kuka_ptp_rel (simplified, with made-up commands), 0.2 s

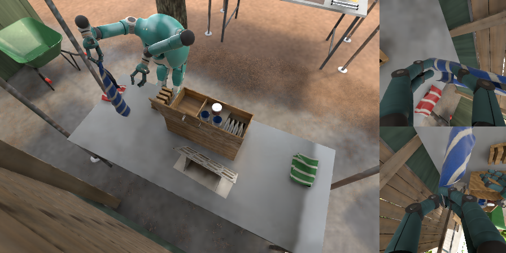R joints 117 48 -33 71 82 -95 -116, 625 -77 526, 47 47 -75, -88 34 -35, 0, tips 0 -3 145, 12 0 145, -12 3 147. L joints 149 64 -115 128 -121 55 79, 539 83 318, 74 -16 -65, 53 -46 72, 34, tips 0 26 145, 12 -25 147, -12 -25 146. Torso joints 425. Base. Camera 1235 861 1382, -43 -23 -87, -42 91 -3

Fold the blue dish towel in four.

R: PTP_REL {A1 -0.30, A2 -0.05, A3 1.10, A4 -1.74, A5 2.36, A6 -0.58, A7 -8.81}
R: GRIP(0.2)
L: GRIP(33.7)
